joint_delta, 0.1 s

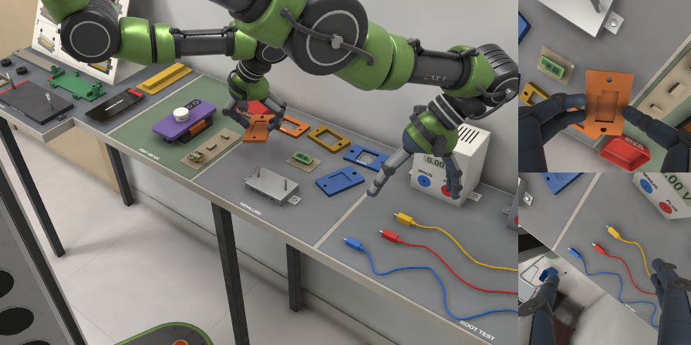R joints 4 45 24 11 -115 17, 580 -238 133, -14 1 -99, 93 -34 -14, 126, tips 0 -75 146, 12 74 147, -12 74 147. L joints -13 7 75 -18 -110 -29, 465 163 63, 13 -5 -99, -75 65 -13, 43, tips 0 30 129, 12 -30 131, -12 -30 131. Torso joints 825. Base. Camera 52 -788 807, 30 70 -65, 89 -44 -7

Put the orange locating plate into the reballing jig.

R500507486499507499500i500500500 L478466581687466801485t500490496i500508497m500508497 B500500500
